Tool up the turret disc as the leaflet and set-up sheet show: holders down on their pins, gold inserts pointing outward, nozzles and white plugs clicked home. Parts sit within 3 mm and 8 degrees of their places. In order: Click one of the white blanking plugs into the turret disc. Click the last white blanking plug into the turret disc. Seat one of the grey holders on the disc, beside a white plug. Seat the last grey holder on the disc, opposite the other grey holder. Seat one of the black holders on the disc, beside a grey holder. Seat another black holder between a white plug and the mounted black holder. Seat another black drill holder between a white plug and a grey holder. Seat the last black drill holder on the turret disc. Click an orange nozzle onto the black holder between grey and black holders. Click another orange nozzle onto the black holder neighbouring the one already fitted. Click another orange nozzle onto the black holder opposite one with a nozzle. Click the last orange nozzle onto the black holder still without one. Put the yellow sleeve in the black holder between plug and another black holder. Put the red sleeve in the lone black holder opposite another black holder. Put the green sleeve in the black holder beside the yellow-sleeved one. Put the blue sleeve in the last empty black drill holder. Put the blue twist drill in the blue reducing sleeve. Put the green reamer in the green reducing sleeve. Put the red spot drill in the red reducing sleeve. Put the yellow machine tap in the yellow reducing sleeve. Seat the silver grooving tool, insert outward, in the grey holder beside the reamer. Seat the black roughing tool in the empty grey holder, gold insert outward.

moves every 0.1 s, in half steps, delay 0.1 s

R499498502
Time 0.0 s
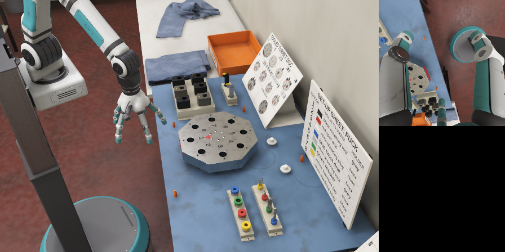C540 R441717510500600500450500586158t500410647i585472647m553573647r447573647l415472647e376591557

R505494511t500504500i496501500m498497500r502497500l504501500
R514484525500502500500t500507500i493502500m496494500r504494500l507502500
R532484552500510500500t500510500i491503500m494492500r506492500l509503500
R551494580500522500500t500510500i490503500m494492500r506492500l510503500
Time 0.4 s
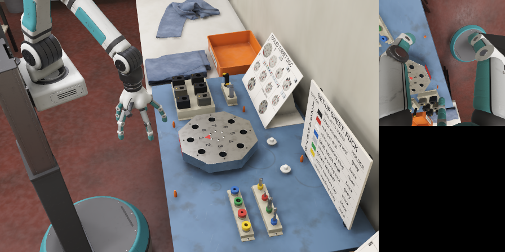C540 R445715516500600500452500588149t500417647i579474647m549567647r451567647l422474647e376591559

R565504599500532500500t500509500i490503500m494492500r506492500l510503500
R572512606500540500500t500506500i490504500m494491500r506491500l510504500
R572516609501544498500t500505500i490504500m494491500r506491500l510504500
R572518609501546498500t500505500i490504500m494491500r506491500l510504500
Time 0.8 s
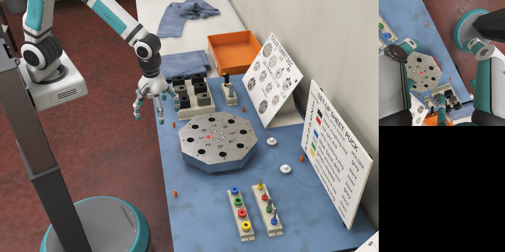C540 R460717538500600499479500598126t500427647i567479647m541556647r459556647l434479647e383593565

R572518609501546498500t500507500i490503500m493491500r507491500l510503500
R570520610501544498500t500507500i489503500m493491500r507491500l511503500
R568518606501540498500t500508500i489503500m493491500r507491500l511503500
R563516598501534498500t500508500i489503500m493491500r507491500l511503500
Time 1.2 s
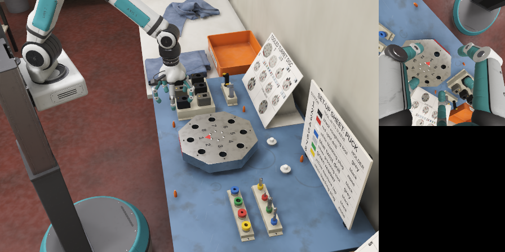C540 R475722562500600499511501599103t500435647i554482647m534546647r466546647l446482647e394597571

R551514580503522500500t500509500i489504500m493491500r507491500l511504500
R537510555503510500500t500509500i489504500m493491500r507491500l511504500
R520504531501504498500t500509500i489504500m493490500r507490500l511504500
Rt500510500i489504500m493490500r507490500l511504500
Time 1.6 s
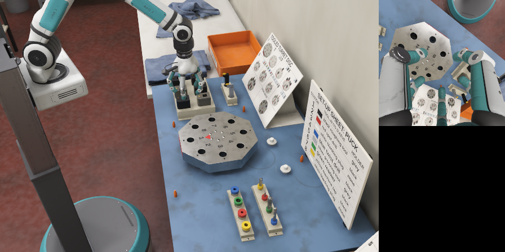C540 R484724576499600499522501597078t500446647i542487647m526536647r474536647l458487647e401602576

Rt500510500i488504500m493490500r507490500l512504500
Rt500511500i488504500m493490500r507490500l512504500
Rt500511499i494502499m496495499r504495499l506502499
Rt500511499i495501499m497496499r503496499l505501499
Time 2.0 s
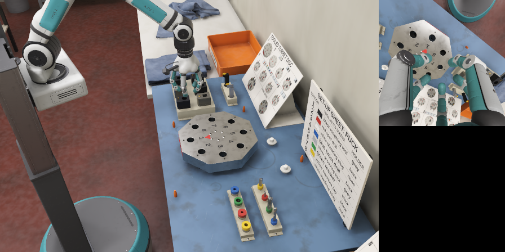C540 R484724576500600500522500597052t500459647i529491647m518525647r482525647l471491647e401601576

Rt500511500
Rt500503499i494502498m496495498r504495498l506502498
R497496498t500513495i478507490m487481490r513481490l522507490
Rt500501500i500500501m500500501r500500501l500500501
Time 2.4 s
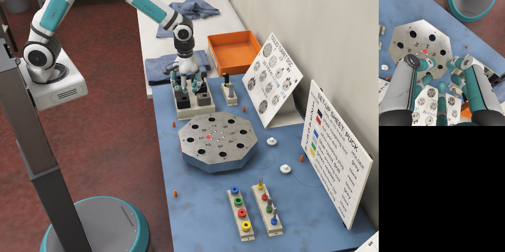C540 R484724576500600500522500598035t500469645i521493644m513518644r487518644l479493644e401601576

Rt500502501
Rt500499501i505499502m503504502r497504502l495499502
Rt500501501i506498502m503505502r497505502l494498502 B501499499
B505494493
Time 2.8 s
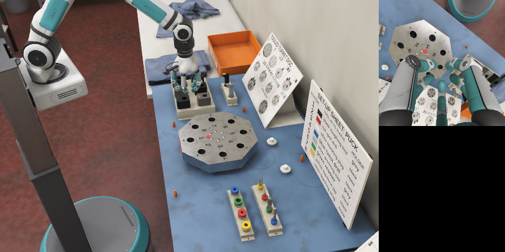C540 R484724575500600500522500597035t500472646i523493645m514519645r486519645l477493645e401601576

Rt500500501 B512484481
B520473469
B527463459
B532456450
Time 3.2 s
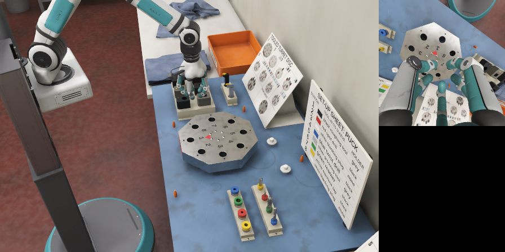C540 R495724558500600500530500595040t500472646i527491647m516523647r484523647l473491647e414602565

B535451444
B536449442
B536450443
B534453446
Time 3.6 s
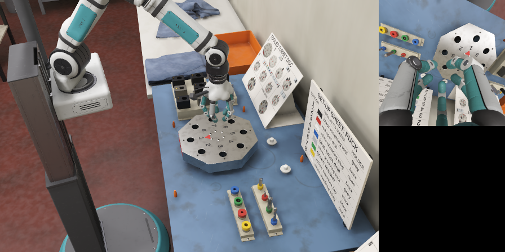C540 R516724519500600500546500589040t500472646i527491647m516523647r484523647l473491647e436601540

B530459452
B524467461
B517477473
B509487485
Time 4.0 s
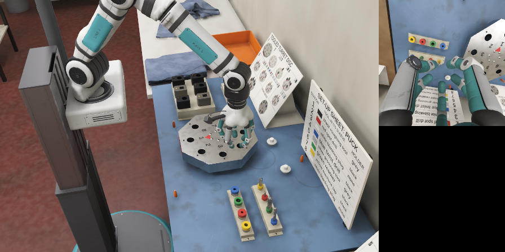C540 R525724490500600500556500583040t500472646i527491647m516523647r484523647l473491647e448601521

hold
hold
hold
hold
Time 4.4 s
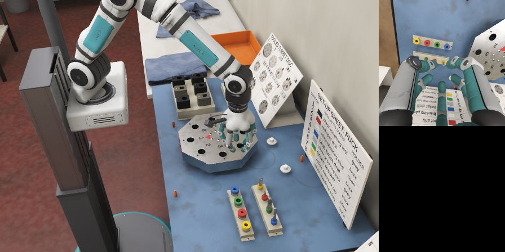C540 R525724489500600500557500582040t500472646i527491647m516523647r484523647l473491647e449601520

hold
hold
R497498500
hold
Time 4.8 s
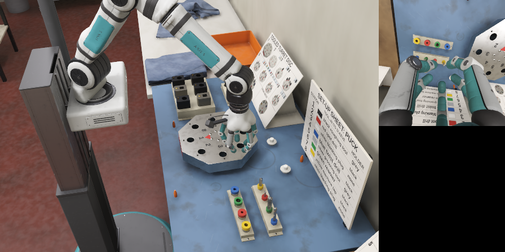C540 R525724488500600500557500582040t500472646i527491647m516523647r484523647l473491647e449601520

hold
hold
R497502500
R497514500e500516500
R497532500e500534500
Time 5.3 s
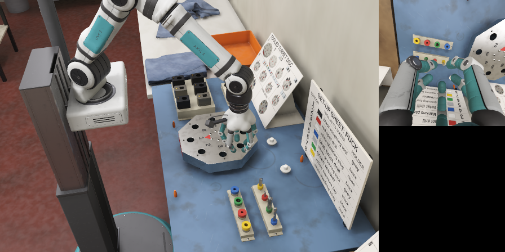C540 R525725489500600500557500582040t500472646i527491647m516523647r484523647l473491647e449603520

R497546500e503546500
R498552499e507548497
R498548499e504544498
R498540499e500542500
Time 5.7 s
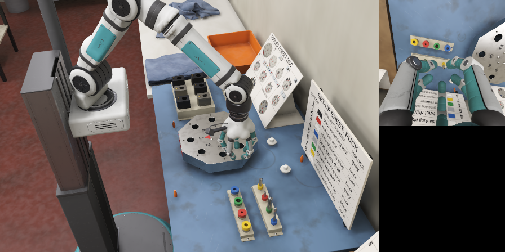C540 R525735489500600500557500582040t500472646i527491647m516523647r484523647l473491647e450612519

R497538500e499542502
R497534500e497542500
R497524500e495536504
R497510500
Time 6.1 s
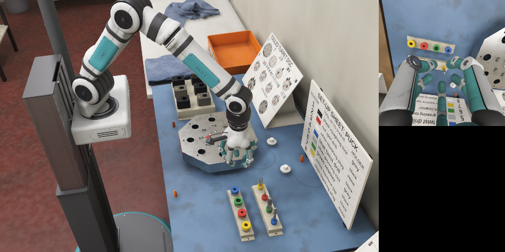C540 R525743488500600500557500582040t500472646i527491647m516523647r484523647l473491647e449621520

hold
hold
hold
hold
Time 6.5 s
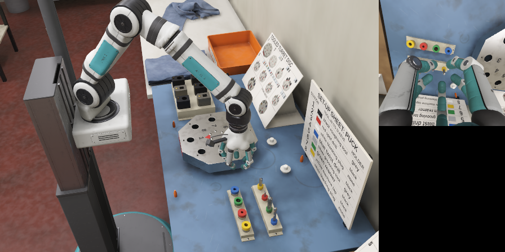C540 R525744489500600500557500582040t500472646i527491647m516523647r484523647l473491647e449621520

R510498510
R527500521500502500500
R551520536500510500500
R570544549500520500500
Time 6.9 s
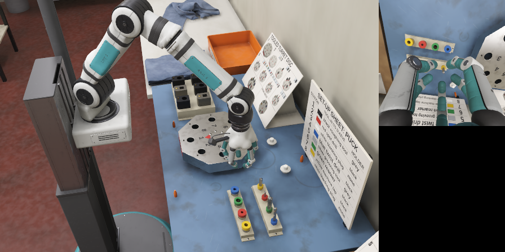C540 R530745492500600500558500581040t500472646i527491647m516523647r484523647l473491647e453624521

R582562560500528500500
R587572564501534498500
R587576564500536497500
R586576562500538497500
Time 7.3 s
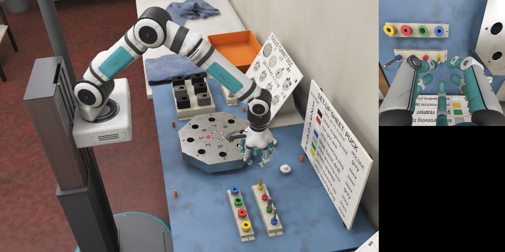C540 R548759505499600500575501566040t500472646i527491647m516523647r484523647l473491647e469639524

R587576564500538497500
R587576564501538498500
R582572560501532498500
R574566554500524497500
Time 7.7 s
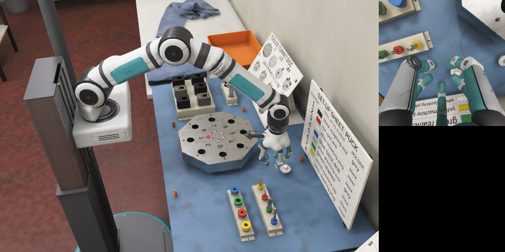C540 R567776519499600500590501543040t500472646i527491647m516523647r484523647l473491647e483661530

R556550542500516497500
R538532526
R516514511
R503502502
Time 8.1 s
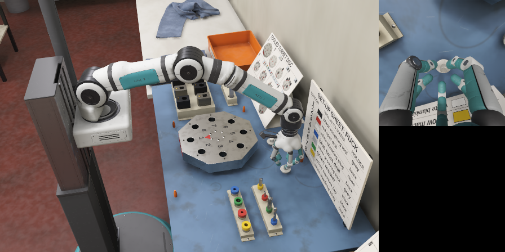C540 R578786527499600500594501535040t500472646i527491647m516523647r484523647l473491647e488675533

hold
R498498499
R498502499t500502500i498501500m499498500r501498500l502501500
R500510497t500505500i495502500m497495500r503495500l505502500
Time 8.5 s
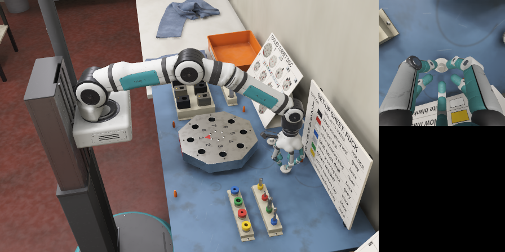C540 R578786527500600500594500535040t500472646i527491647m516523647r484523647l473491647e488675533

R501518496
R500522497t500505500i494502500m497495500r503495500l506502500
R498522499t500505500i494502499m496495499r504495499l506502499
R498516499t500505500i494502499m496495499r504495499l506502499
